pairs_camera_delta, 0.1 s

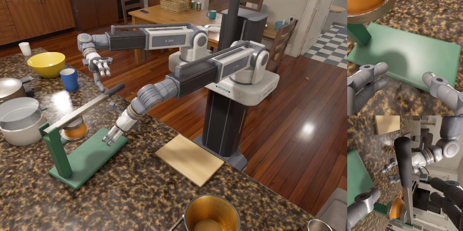R -287 -140 987, 47 77 -43, 35 -61 -72, 71, tips 0 -44 145, 12 44 147, -12 44 147. L -240 77 919, -66 57 49, 18 -51 84, 48, tips 0 33 145, 12 -32 147, -12 -33 147. Camera 750, 2 -79 -62

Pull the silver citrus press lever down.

done
